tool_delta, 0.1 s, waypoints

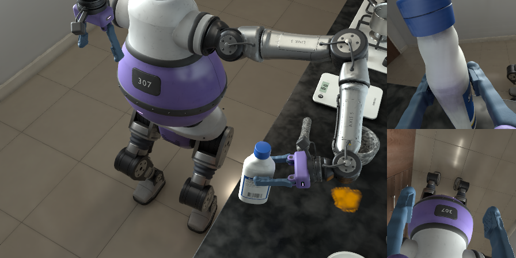R -231 648 863, 0 100 0, -87 0 49, 100. L 180 866 639, -96 26 13, 14 0 99, 44. Camera 1019, 1 74 67, 100 -1 0

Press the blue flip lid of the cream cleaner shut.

R499501500501500500500 L473501508498500501490
